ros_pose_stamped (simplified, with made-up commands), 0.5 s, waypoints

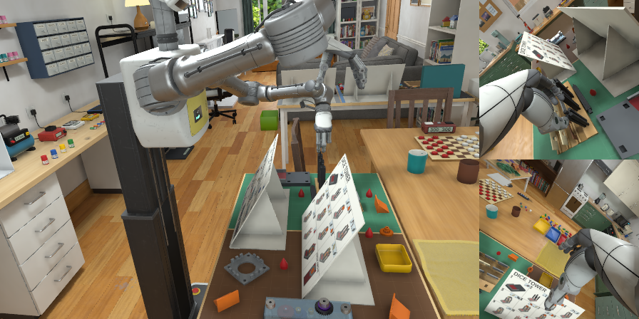R 563 7 526, 0 0 -100, 100 0 0, 104, tips 9 -10 133, 25 112 135, 7 113 135, -11 113 131. L 528 344 186, 0 0 -100, -4 100 0, 35, tips 14 -25 134, 26 -77 135, 7 -77 135, -11 -44 71. Base. Camera 460 -1066 769, -18 90 -40, 98 16 -8
right_pose: {position: {x: 0.5630, y: 0.0069, z: 0.5264}, orientation: {x: -0.707, y: -0.707, z: 0.002, w: 0.000}}
right_gripper: {position: 0.1037}
right_thumb: {thumb_x: 0.0088, thumb_y: -0.0100, thumb_z: 0.1331}
right_index: {index_x: 0.0249, index_y: 0.1122, index_z: 0.1349}
right_middle: {middle_x: 0.0065, middle_y: 0.1127, middle_z: 0.1353}
right_ring: {ring_x: -0.0114, ring_y: 0.1131, ring_z: 0.1314}
left_pose: {position: {x: 0.5283, y: 0.3435, z: 0.1861}, orientation: {x: -0.022, y: 1.000, z: 0.001, w: 0.002}}
left_gripper: {position: 0.0353}
left_thumb: {thumb_x: 0.0144, thumb_y: -0.0251, thumb_z: 0.1339}
left_index: {index_x: 0.0255, index_y: -0.0768, index_z: 0.1353}
left_middle: {middle_x: 0.0066, middle_y: -0.0766, middle_z: 0.1351}
left_ring: {ring_x: -0.0107, ring_y: -0.0435, ring_z: 0.0711}
base: {forward: 0.0000, left: 0.0000, turn_left: 0.000}

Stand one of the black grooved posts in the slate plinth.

right_pose: {position: {x: 0.5624, y: 0.0073, z: 0.5266}, orientation: {x: -0.707, y: -0.707, z: 0.002, w: 0.000}}
left_pose: {position: {x: 0.5295, y: 0.3434, z: 0.1459}, orientation: {x: -0.037, y: 0.999, z: 0.000, w: 0.000}}
left_gripper: {position: 0.0356}
left_thumb: {thumb_x: 0.0140, thumb_y: -0.0249, thumb_z: 0.1339}
left_index: {index_x: 0.0255, index_y: -0.0761, index_z: 0.1352}
left_middle: {middle_x: 0.0065, middle_y: -0.0767, middle_z: 0.1350}
left_ring: {ring_x: -0.0108, ring_y: -0.0435, ring_z: 0.0712}
